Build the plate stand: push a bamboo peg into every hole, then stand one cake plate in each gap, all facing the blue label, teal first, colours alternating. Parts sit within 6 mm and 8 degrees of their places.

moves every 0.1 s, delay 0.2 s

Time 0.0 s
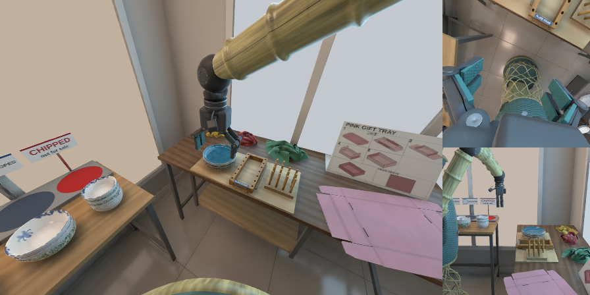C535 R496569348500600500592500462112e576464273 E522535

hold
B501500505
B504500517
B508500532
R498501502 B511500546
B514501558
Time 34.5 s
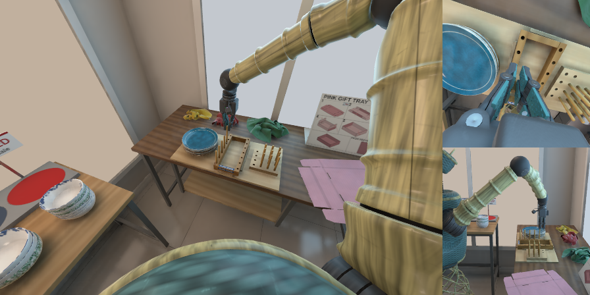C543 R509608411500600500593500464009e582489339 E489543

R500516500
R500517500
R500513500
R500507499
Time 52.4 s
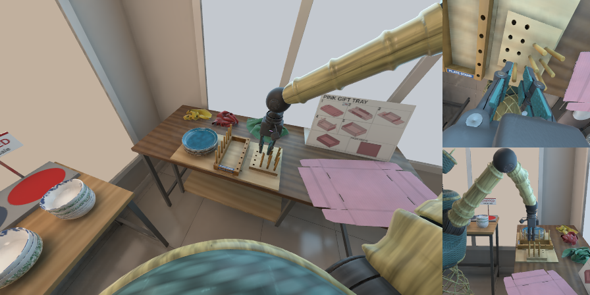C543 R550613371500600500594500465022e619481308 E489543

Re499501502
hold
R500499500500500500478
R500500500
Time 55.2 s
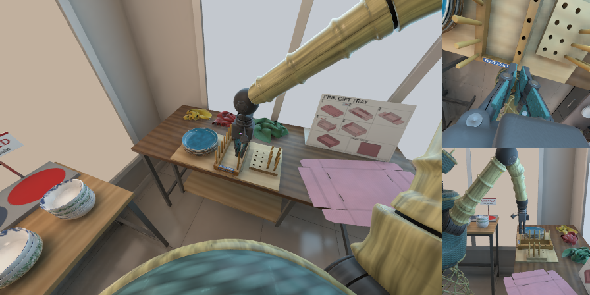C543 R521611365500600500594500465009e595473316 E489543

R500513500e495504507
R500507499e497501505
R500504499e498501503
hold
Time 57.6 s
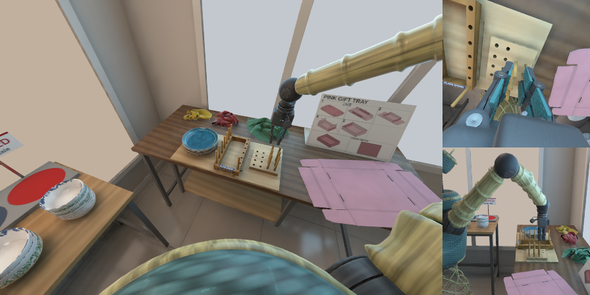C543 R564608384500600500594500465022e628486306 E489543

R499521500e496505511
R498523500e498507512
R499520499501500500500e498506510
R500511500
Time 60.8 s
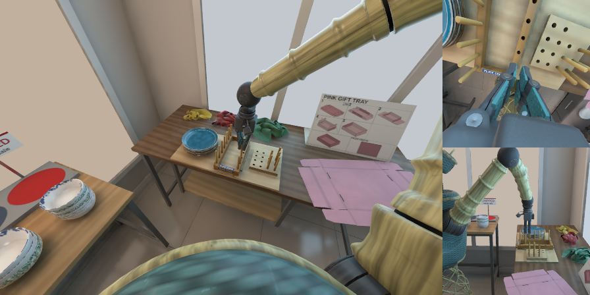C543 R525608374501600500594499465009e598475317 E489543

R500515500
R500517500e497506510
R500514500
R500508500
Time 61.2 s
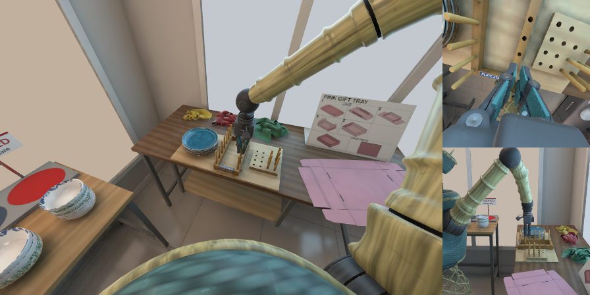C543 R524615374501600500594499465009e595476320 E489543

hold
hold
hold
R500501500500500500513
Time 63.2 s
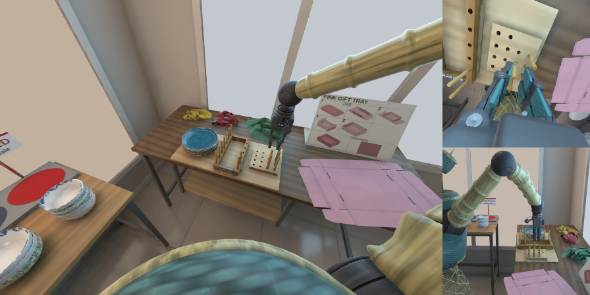C543 R561608376500600500594500465022e627483302 E489543

R500522500
R499524501e497507514
R500520500e499507512
R501511499
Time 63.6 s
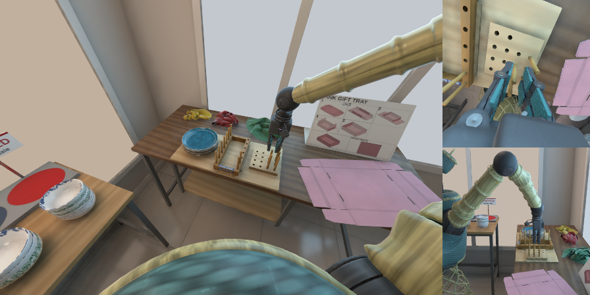C543 R561614376501600500594499465022e625483305 E489543

hold
hold
R499499500500500500478
R499500500
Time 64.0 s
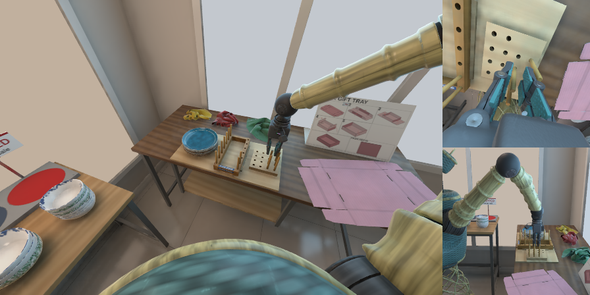C543 R561619376501600500594500465022e625486308 E489543

hold
hold
R500497500
R500483500
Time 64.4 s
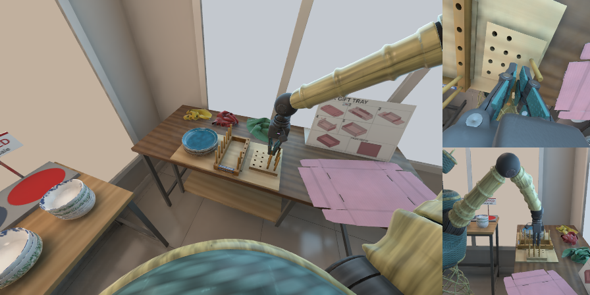C543 R561619376501600500594500465009e625486308 E489543

R497468500e505492482
R487465501e498491488
R475473504e486490501
R463486509e474490515
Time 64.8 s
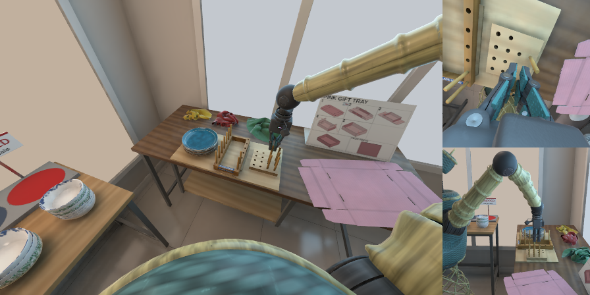C543 R560609377500600501594500465009e626483304 E489543

R455497510e466492524
R453501510e464495526
R454503508e466497524
R461507507e470499522
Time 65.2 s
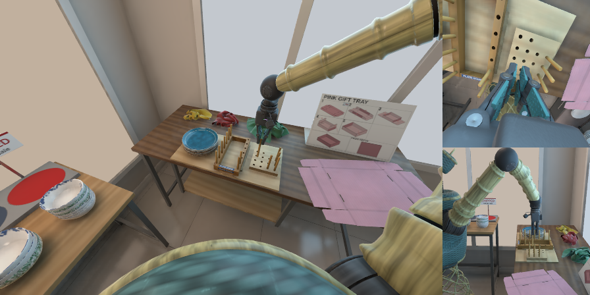C543 R544604380501600500594499465009e615479309 E489543

R471509506e477501518
R484506503
R495502501
R499500500
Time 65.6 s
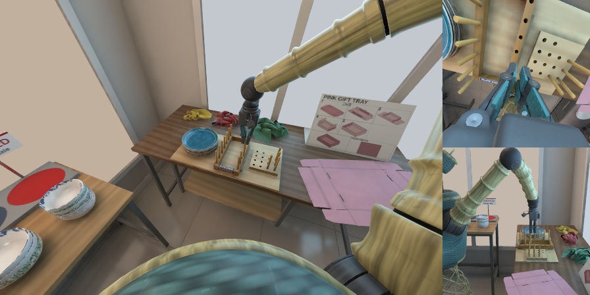C543 R529607383501600500594499465009e601478319 E489543

hold
hold
R500503500
R499507500
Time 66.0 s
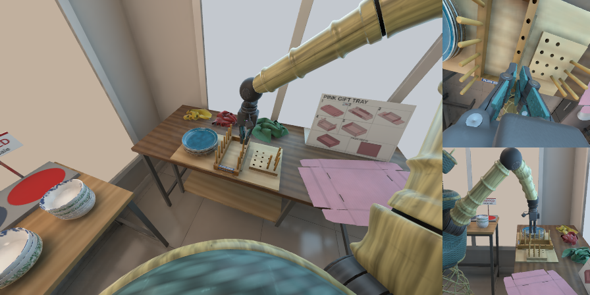C543 R528607383501600500594499465009e600478320 E489543

R499511500
R499513500
R500516499
R500518499e497507509
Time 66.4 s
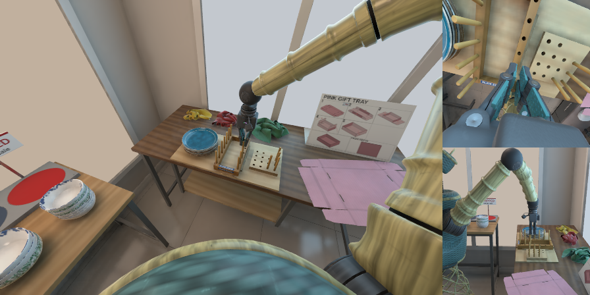C543 R528611383501600500594499465009e599479322 E489543

R500513500
R500507500
hold
R499502499
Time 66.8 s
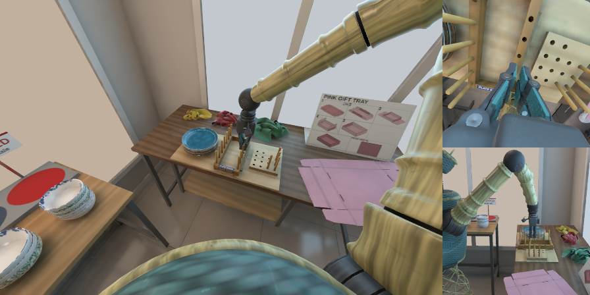C543 R528617383501600500594499465009e597481325 E489543

hold
R500502500
R500502500500500500513
R500501500
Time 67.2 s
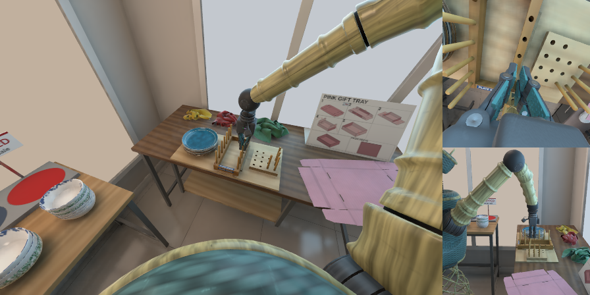C543 R528617383501600500594499465009e597481325 E489543

R500497500
R500481499
R503466497e514490481
R519472490
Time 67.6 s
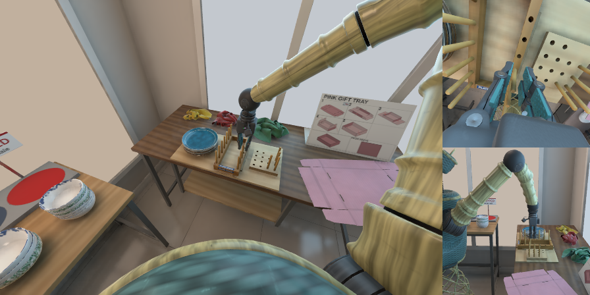C543 R528616383501600500594499465022e597481325 E489543

R536488483
R544499479e538501471
R546502478e541504470
R547503477e539505469
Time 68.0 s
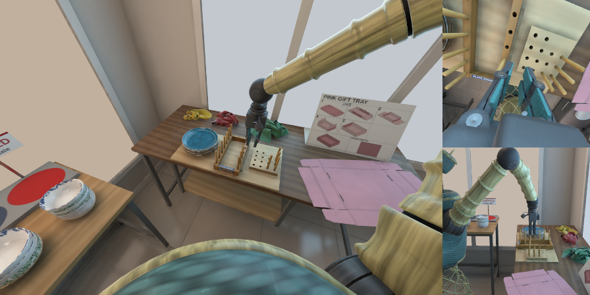C543 R538607378500600500594500465022e607478314 E489543

R543503478e534505470
R527502486
R509501495
hold
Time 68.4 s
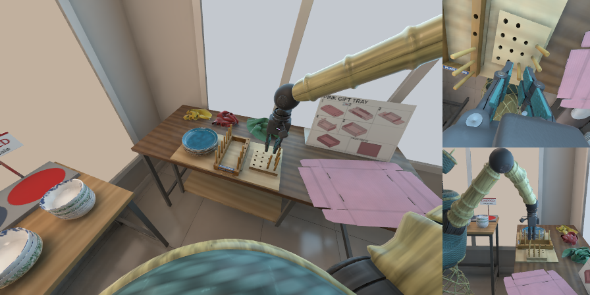C543 R557608369500600501594501465022e624480301 E489543

hold
hold
hold
hold
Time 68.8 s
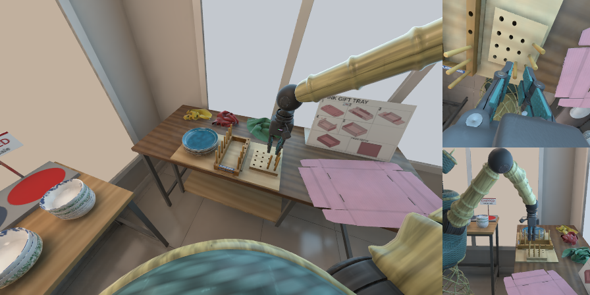C543 R558608368500600500594500465022e626480299 E489543

R500499500
hold
hold
hold
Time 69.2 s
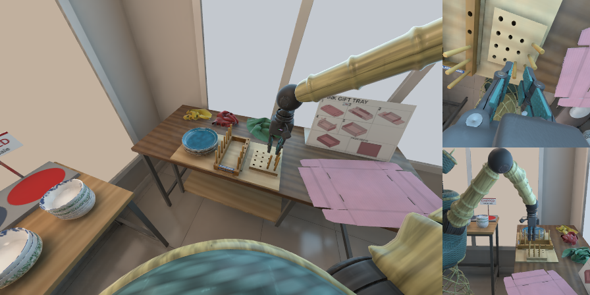C543 R558608368501600500594499465022e626480299 E489543

R499512500
R499523500
R500525500e497507515
R500520500
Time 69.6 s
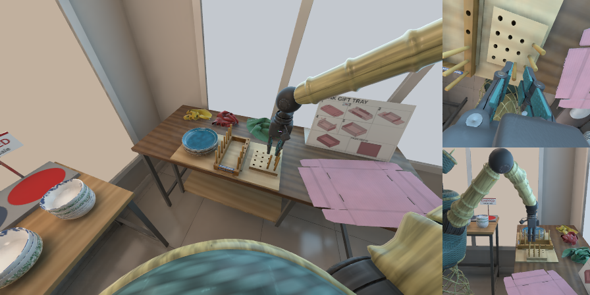C543 R558611369501600500594499465022e625480300 E489543

R500511499
hold
hold
R499499500500500500478
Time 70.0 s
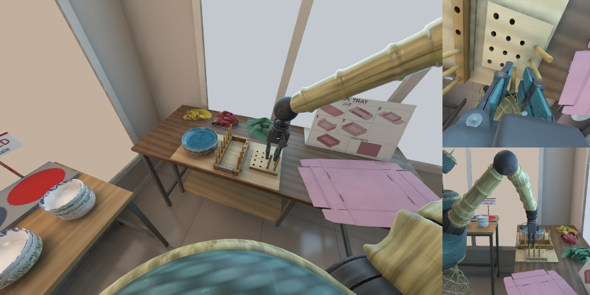C543 R558619368501600500594499465022e623483306 E489543

hold
hold
hold
R500497500
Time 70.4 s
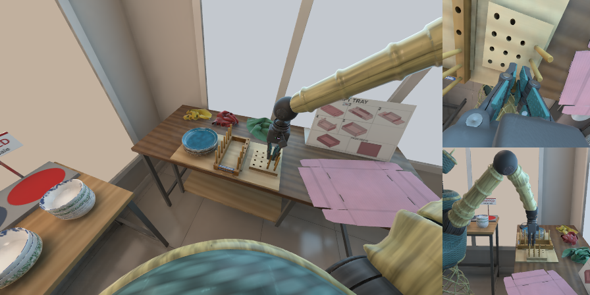C543 R558619369501600500594499465009e623482306 E489543

R500482500
R498466501e508493480
R488465508e501494490
R478475518
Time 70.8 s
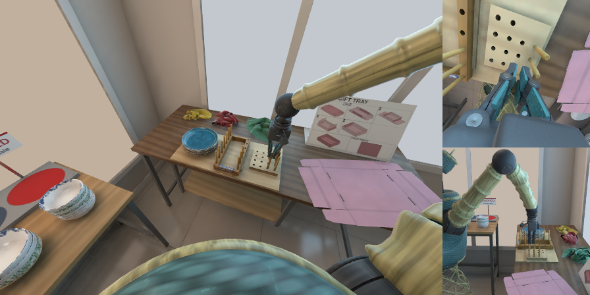C543 R558613368500600500594500465009e624481303 E489543

R469488528
R464497533e470500532
R462501533e469504535
R463503532
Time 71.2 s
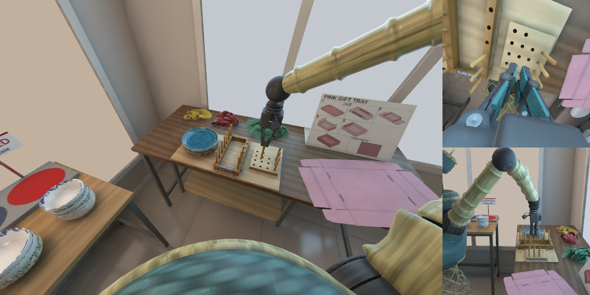C543 R548604378501600500594499465009e619479305 E489543

R469507527
R476510520501500501500
R487507511
R495502504
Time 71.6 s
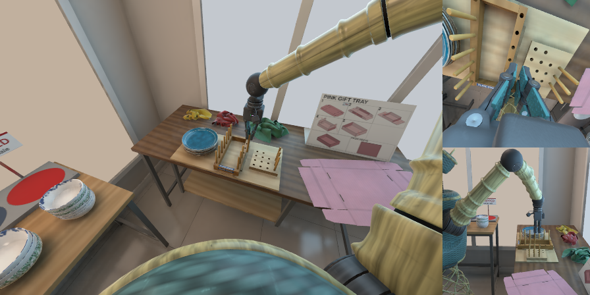C543 R534606390501600499594499465009e604480320 E489543

hold
hold
R500504500
R501509500
